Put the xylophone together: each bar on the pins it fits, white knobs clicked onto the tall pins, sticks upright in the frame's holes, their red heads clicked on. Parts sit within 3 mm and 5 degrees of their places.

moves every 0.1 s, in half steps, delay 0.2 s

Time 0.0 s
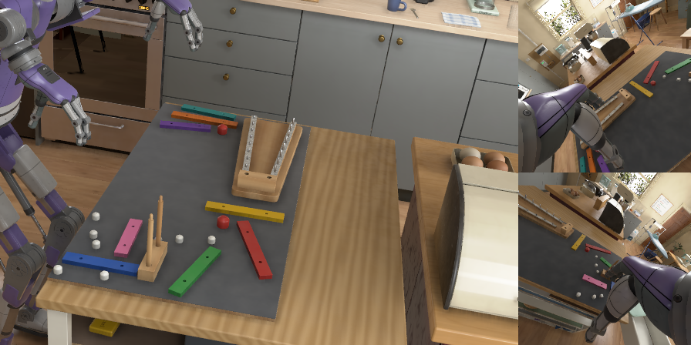C529 R419670582500600500596500473096t515488623i521606624m504606625r487607622e340671589 L465645663500600500404500526096t515512623i521394624m504394625r487393622e452613743

hold
B500499500
B501497501
B503494501
B504490502
B505486502
B506483503
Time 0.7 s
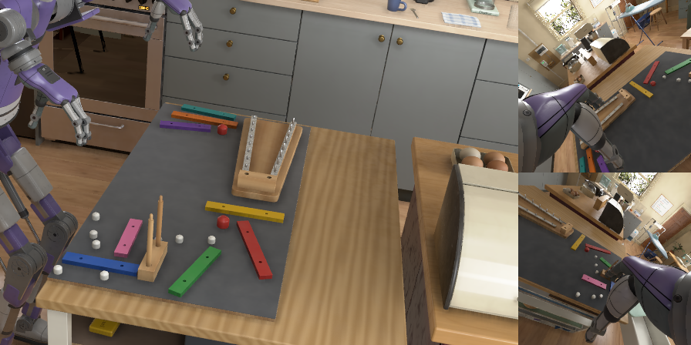C529 R419669581500600500596500474096t515488623i521606624m504606625r487607622e341671586 L465645662500600500404500526096t515512623i521394624m504394625r487393622e452613741

B507481504
B508478504
B509475505
B510473505
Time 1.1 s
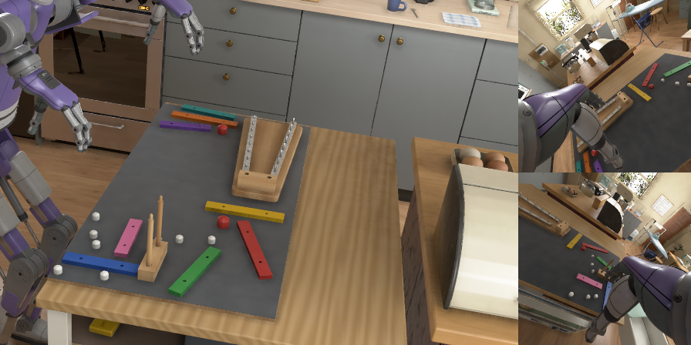C529 R421670573500600500597500475096t515488623i521606624m504606625r487607622e343671577 L466645655500600500403500525096t515512623i521394624m504394625r487393622e452613733

B510471505
B511468506
B512466507
B513465507
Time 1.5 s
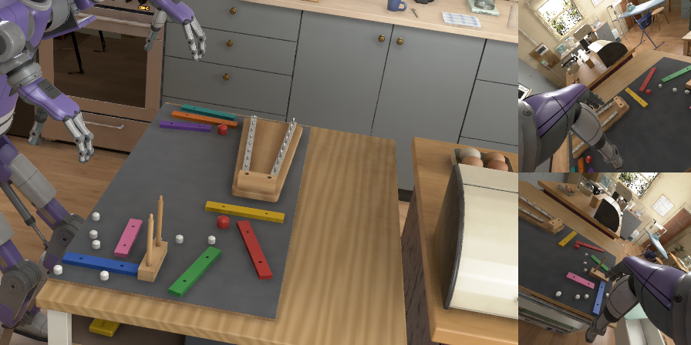C529 R424670562500600500597500476096t515488623i521606624m504606625r487607622e346671564 L468645644500600500403500524096t515512623i521394624m504394625r487393622e453613721

B514464507
B514463507
B514461507
B514461507
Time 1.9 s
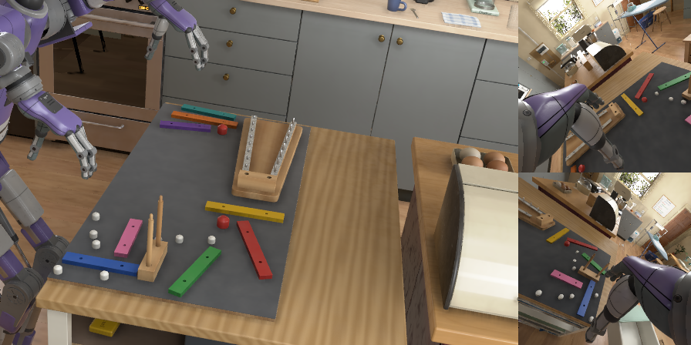C529 R429670547500600500598500478096t515488623i521606624m504606625r487607622e351671547 L471645630500600500402500522096t515512623i521394624m504394625r487393622e454613707

B514461507
B514461507
B514461507
B514462507
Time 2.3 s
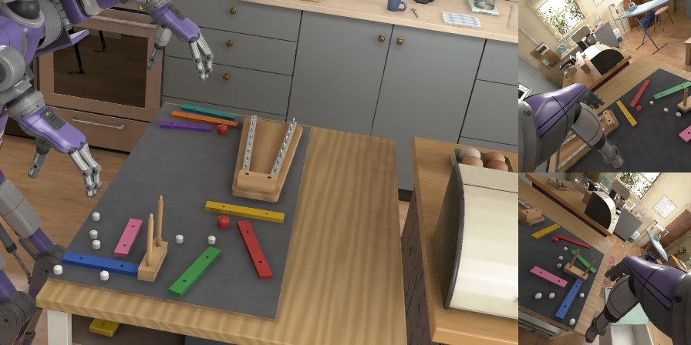C529 R434670530500600500598500480096t515488623i521606624m504606625r487607622e356671528 L474645614500600500402500520096t515512623i521394624m504394625r487393622e456613691

B514464507
B514464507
B513466507
B512467506
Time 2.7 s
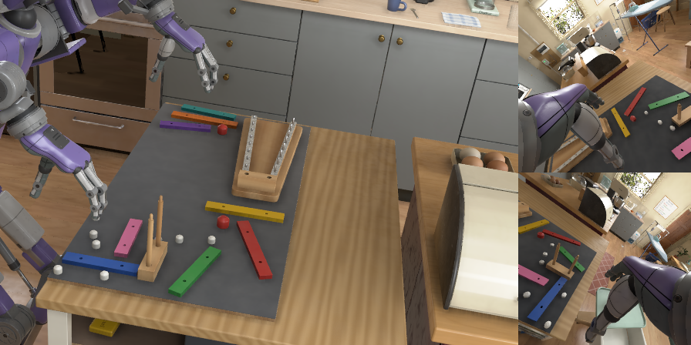C529 R440670514500600500598500482096t515488623i521606624m504606625r487607622e362671511 L478645599500600500402500517096t515512623i521394624m504394625r487393622e458613676

B511469506
B510471505
B509473505
B509476504
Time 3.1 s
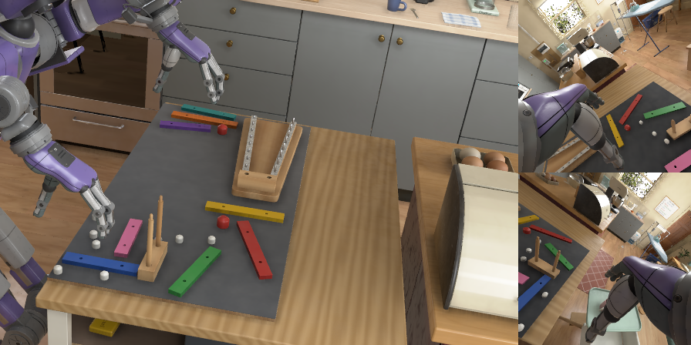C529 R445670499500600500599500484096t515488623i521606624m504606625r487607622e367671497 L482645585500600500401500515096t515512623i521394624m504394625r487393622e460613663

B508480504
B507482504
B505485503
B504488502
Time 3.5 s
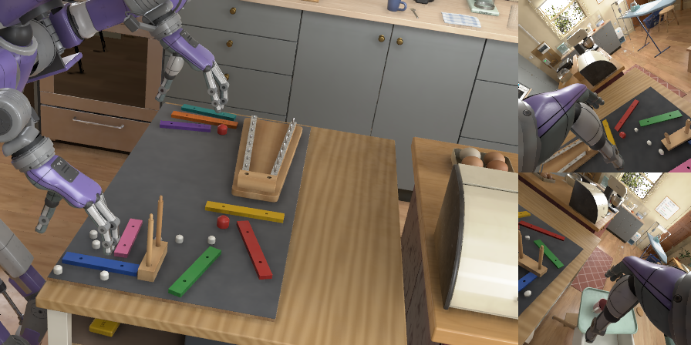C529 R449670491500600500599500486096t515488623i521606624m504606625r487607622e370671487 L484645576500600500401500514096t515512623i521394624m504394625r487393622e461613654

B503492501
B502495501
hold
hold
